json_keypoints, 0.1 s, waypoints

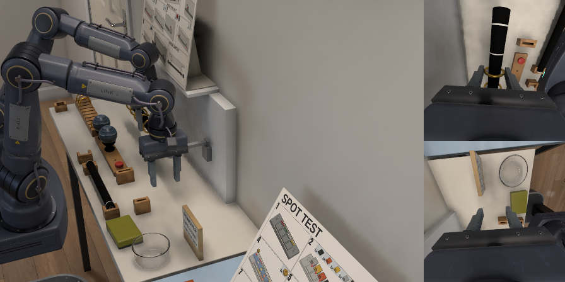R 392 -407 180, -1 0 -100, -100 -1 1, 50. L 462 -39 148, 0 0 -100, -100 -1 0, 46. Base. Camera 32 -1609 954, 33 82 -47, 92 -38 -2
{"right": {"points": [392.7, -407.2, 300.1, 426.9, -406.4, 179.8, 356.6, -407.2, 180.4]}, "left": {"points": [462.0, -39.9, 268.3, 428.9, -39.9, 148.3, 495.0, -38.9, 148.3]}, "base": [0.0, 0.0, 0.000]}

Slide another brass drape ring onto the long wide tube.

{"right": {"points": [392.4, -406.7, 300.1, 427.0, -406.5, 179.9, 356.7, -407.1, 180.3]}, "left": {"points": [462.7, -36.4, 267.0, 421.2, -37.4, 147.2, 503.3, -35.8, 146.9]}, "base": [0.0, 0.1, 0.001]}
